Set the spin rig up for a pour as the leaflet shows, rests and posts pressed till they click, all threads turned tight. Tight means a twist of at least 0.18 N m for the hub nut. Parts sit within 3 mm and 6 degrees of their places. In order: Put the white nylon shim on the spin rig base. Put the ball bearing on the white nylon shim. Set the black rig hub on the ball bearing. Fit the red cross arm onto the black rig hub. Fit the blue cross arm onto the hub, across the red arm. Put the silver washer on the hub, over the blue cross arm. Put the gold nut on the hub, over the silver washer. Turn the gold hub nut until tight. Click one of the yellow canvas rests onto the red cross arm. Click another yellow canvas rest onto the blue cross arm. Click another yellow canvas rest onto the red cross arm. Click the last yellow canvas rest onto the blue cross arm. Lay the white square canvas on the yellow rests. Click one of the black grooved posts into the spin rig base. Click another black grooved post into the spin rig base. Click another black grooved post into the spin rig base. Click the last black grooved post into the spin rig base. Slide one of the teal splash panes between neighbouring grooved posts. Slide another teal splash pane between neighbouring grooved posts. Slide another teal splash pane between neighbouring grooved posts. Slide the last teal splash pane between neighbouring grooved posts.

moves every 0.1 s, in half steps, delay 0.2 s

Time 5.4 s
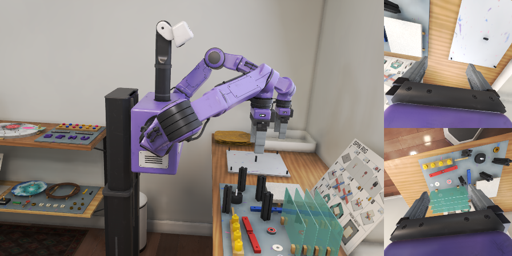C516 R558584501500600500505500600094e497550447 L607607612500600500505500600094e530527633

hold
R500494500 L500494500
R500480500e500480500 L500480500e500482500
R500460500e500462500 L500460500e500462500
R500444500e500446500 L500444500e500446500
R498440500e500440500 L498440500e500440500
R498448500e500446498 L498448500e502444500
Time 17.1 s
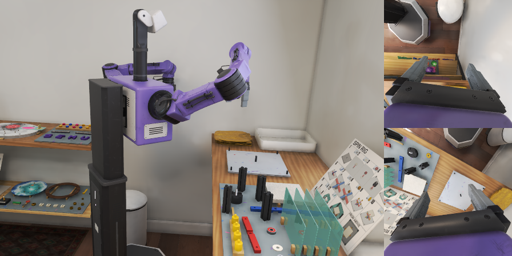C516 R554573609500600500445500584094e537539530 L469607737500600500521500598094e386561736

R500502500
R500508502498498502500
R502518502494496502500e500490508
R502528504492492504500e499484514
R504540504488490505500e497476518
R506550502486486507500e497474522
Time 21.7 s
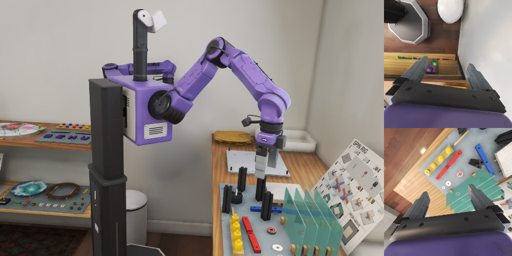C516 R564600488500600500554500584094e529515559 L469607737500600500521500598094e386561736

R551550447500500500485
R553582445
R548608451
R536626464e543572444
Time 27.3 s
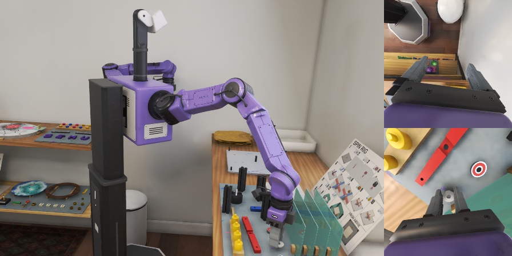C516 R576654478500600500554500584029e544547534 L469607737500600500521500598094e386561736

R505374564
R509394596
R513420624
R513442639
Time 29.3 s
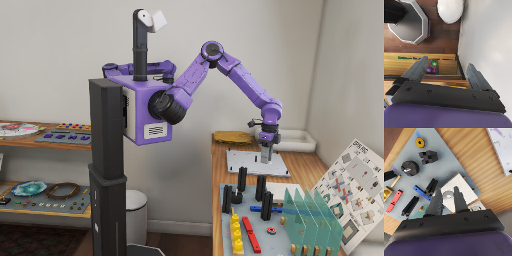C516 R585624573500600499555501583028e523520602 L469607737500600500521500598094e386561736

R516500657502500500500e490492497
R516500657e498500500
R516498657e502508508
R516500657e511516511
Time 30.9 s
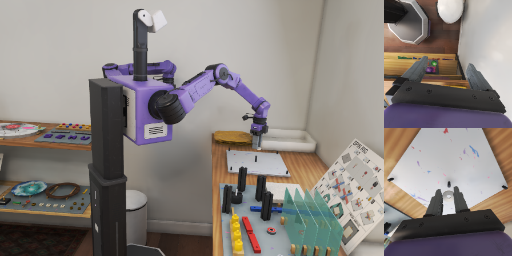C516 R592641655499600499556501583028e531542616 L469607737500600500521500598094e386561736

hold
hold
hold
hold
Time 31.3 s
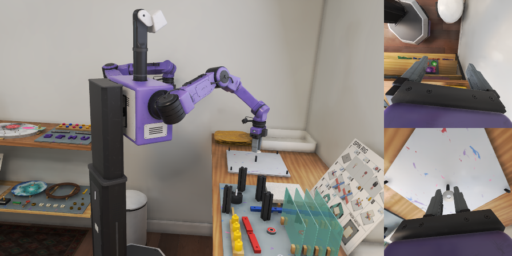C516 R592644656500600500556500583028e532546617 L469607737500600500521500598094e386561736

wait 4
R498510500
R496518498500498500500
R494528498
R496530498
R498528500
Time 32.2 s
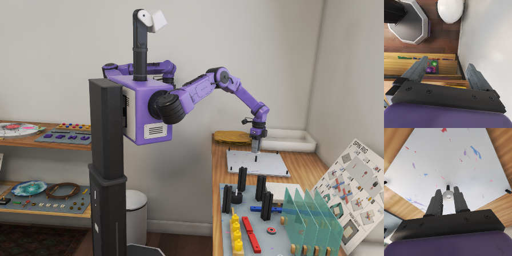C516 R591646656500600500556500583028e532546617 L469607737500600500521500598094e386561736

R500522500
R500518500
R500514500
hold
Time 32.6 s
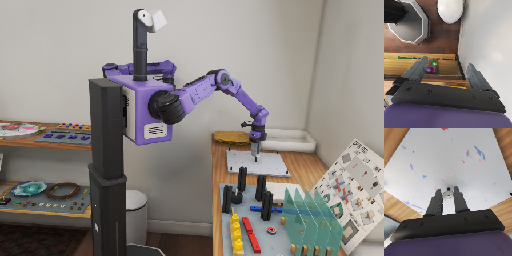C516 R591650656500600500555500583028e533549618 L469607737500600500521500598094e386561736

R500510500
R500510500500500500500
hold
hold
hold
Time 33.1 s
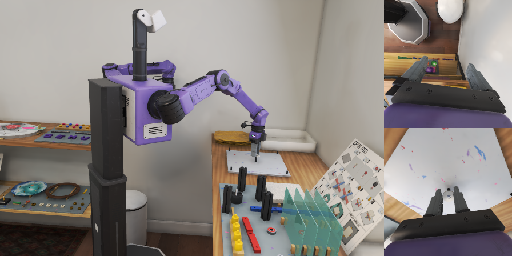C516 R591650656500600500555500583029e533549618 L469607737500600500521500598094e386561736

R500500500
R500490500
R500478500
R500464500
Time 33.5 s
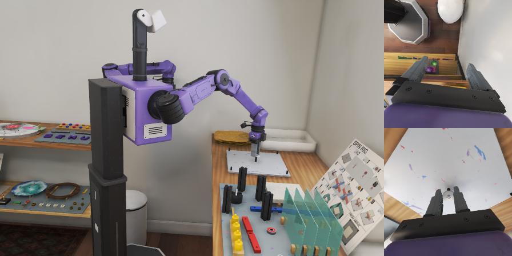C516 R591650656501600500555500583028e532549618 L469607737500600500521500598094e386561736

R498462500
R498468498
R500480500
hold
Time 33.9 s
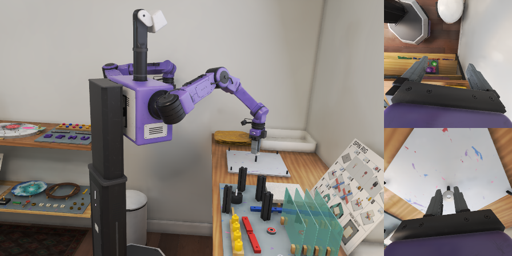C516 R591646656500600500555500583028e532546617 L469607737500600500521500598094e386561736

hold
R500498500
hold
hold
hold
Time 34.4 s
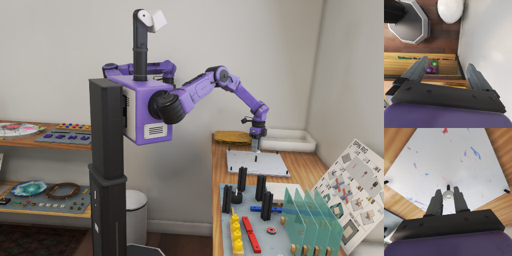C516 R591644656500600500555500583028e531545617 L469607737500600500521500598094e386561736

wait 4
R498512498
R498522498
R498532498
R500532500
R500530500
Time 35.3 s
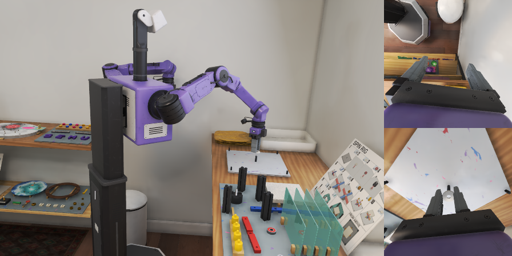C516 R591646656500600500555500583028e531546617 L469607737500600500521500598094e386561736

R500524500
R500518500
R500514500
hold
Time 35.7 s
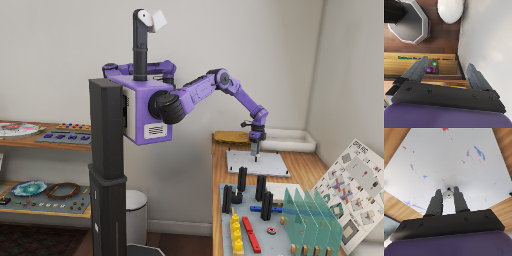C516 R591650656500600500555500583028e532548618 L469607737500600500521500598094e386561736

R500508498
hold
hold
hold
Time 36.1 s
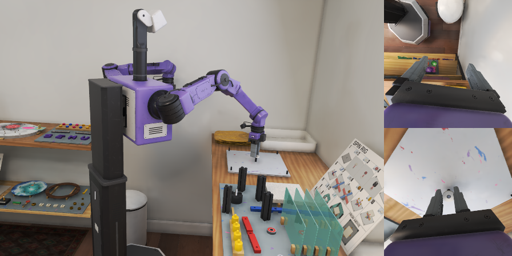C516 R591651656500600500555500583028e532549618 L469607737500600500521500598094e386561736

R500510498
R500520498
R500530498
R500536498
R500534498
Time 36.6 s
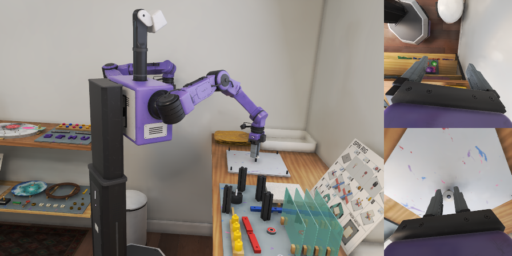C516 R591653656500600500555500583028e533551618 L469607737500600500521500598094e386561736

R500526498
R500518498
hold
hold
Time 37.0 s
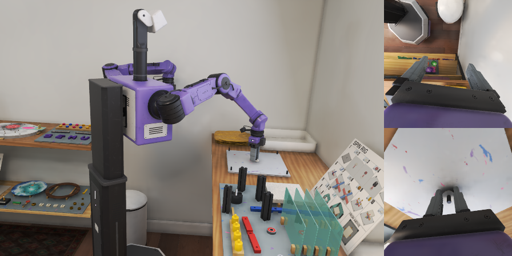C516 R591657656500600500555500583028e534554618 L469607737500600500521500598094e386561736

hold
hold
R500500498500500502510
R500500498500500502509
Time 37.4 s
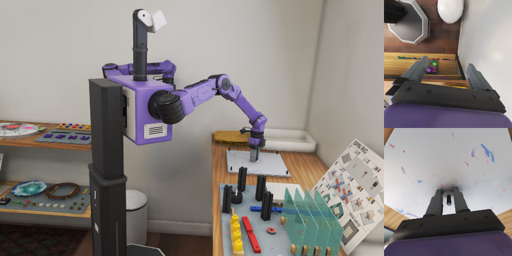C516 R591658656500600500555500583028e534554618 L469607737500600500521500598094e386561736

R500496500
R500484500
R500466500
R500432500 L498500500
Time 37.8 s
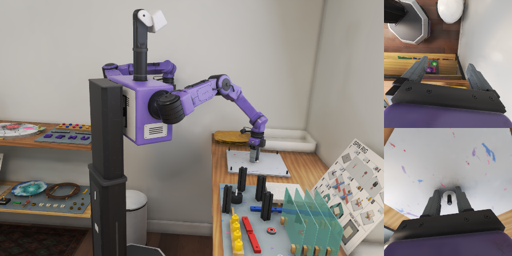C516 R591658656499600500555500583037e534554618 L469607737500600500521500598094e386561736

R500402496
R497380478
R494372456500496500500
R492384422500494500500
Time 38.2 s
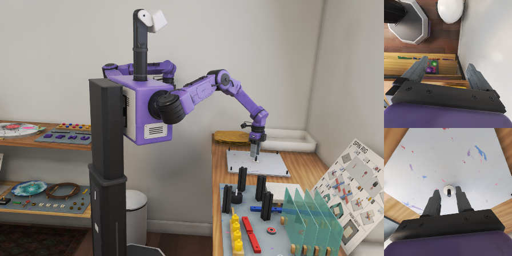C516 R591646655500600500555500583037e532545617 L469607737500600500521500598094e386561736

R488402394498492500500
R487426370498490500500
R484446357498490500500
R484464349498490500500
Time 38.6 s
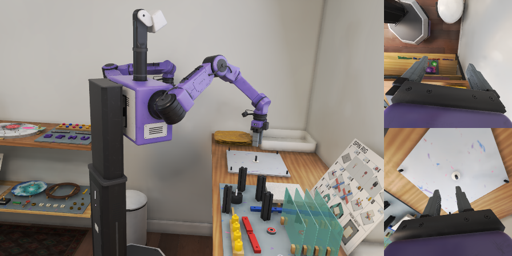C516 R590630642501600500552499585037e527529609 L469607737500600500521500598094e385561736

R484476345498490498500 L502500500
R484486345498488498500
R484494343498488498500
R484498343498488500500
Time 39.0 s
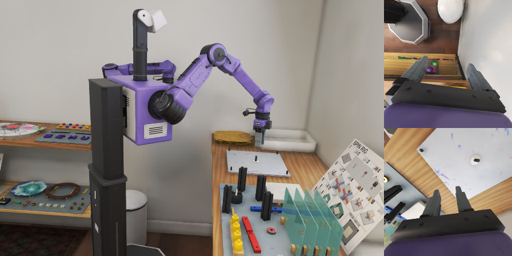C516 R588625620502600500548499588037e524519597 L469607737500600500521500598094e386561736

R482500343498488500500
R482500345498488500500
R482502345498488500500
R482502345498488498500
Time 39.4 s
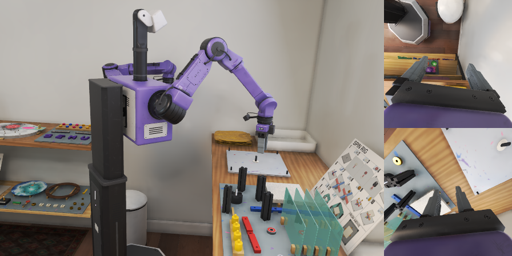C516 R586624599502600500543499590037e524514588 L469607737500600500521500598094e386561736

R484502345498488498500
R484502345498488498500
R484502345498490498500
R484502345498490498500
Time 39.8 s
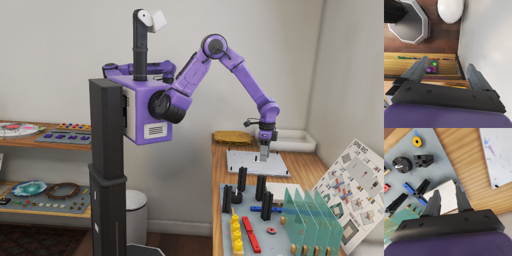C516 R584625576504600500537499593037e523511575 L469607737500600500521500598094e386561736

R484500345498490498500
R484500345498488498500e493504436
R484502343498488498500e500508456
R484502343498488498500e509512472
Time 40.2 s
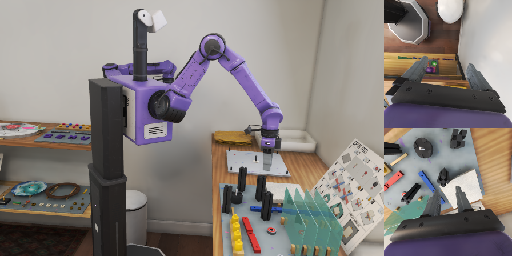C516 R582625552505600499532499595037e522510561 L469607737500600500521500598094e386561736

R484500343498488498500e515516475 L500500500
R484502345498488498500e521520473
R484506345498490498500e528528470
R484520349498490498500e540538466
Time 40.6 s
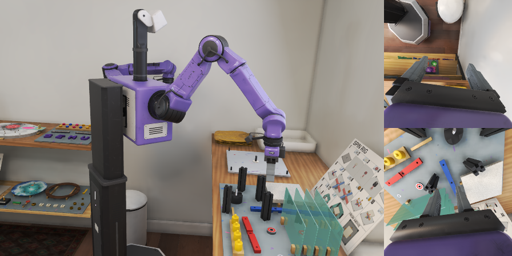C516 R580625526506600500525499597037e523512553 L469607737500600500521500598094e386561736

R486536357498490498500e548550459
R490564384e550558451
R494590418498494498500
R495606452
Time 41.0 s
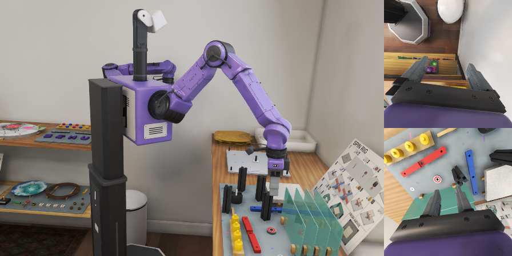C516 R578629504506600500519499598037e529518547 L469607737500600500521500598094e386561736

R497608476
R498590492
R500566500
R500538502
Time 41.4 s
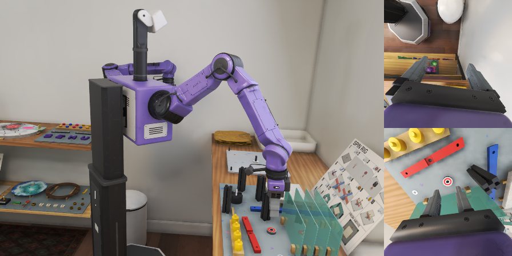C516 R578645498507600500518499598037e535528539 L469607737500600500521500598094e386561736

hold
R500508502
hold
hold
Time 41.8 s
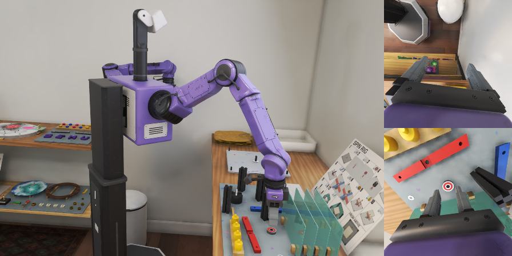C516 R578650498507600499518499598037e536531538 L469607737500600500521500598094e386561736

R500500500
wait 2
R500512500498500500508
R500526500
R500542502
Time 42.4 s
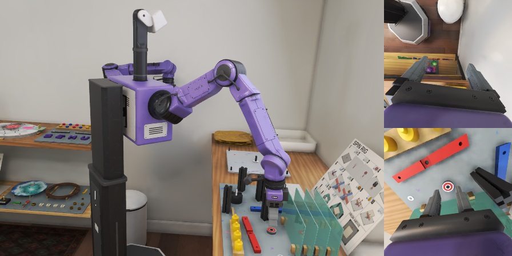C516 R578650498507600499518499598037e536531538 L469607737500600500521500598094e386561736

R502548500
R500544502
R500534500
hold
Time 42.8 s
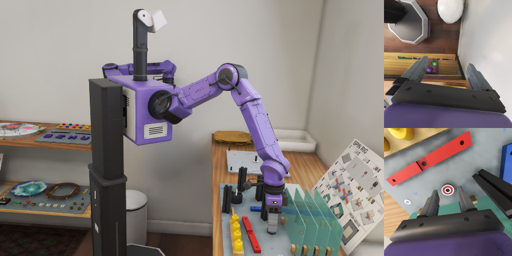C516 R578657498507600498518500598045e538535536 L469607737500600500521500598094e386561736

hold
hold
hold
hold
